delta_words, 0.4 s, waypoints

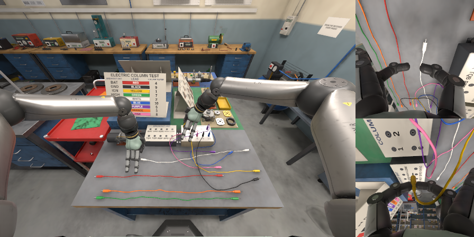R 39 520 476, -46 89 5, -1 5 -100, 6, tips 0 -14 129, 23 103 128, 0 9 131, -23 104 128. L -205 592 324, 6 99 -16, 14 15 98, 18, tips 0 19 129, 23 -98 133, 0 -17 131, -23 -98 133. Base. Head 0 44. Camera 688, 0 70 72, 100 0 0

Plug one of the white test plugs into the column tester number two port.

R right 10 down 10 away 50 tipnear 6 cw 13 tipright 10 close 6t500518488i500500500m500472478r500500500 L left 14 down 62 away 14 tipaway 3 ccw 1 tipleft 3 close 1t500500499i500495495m500501499r500495495 B500500500 E499500
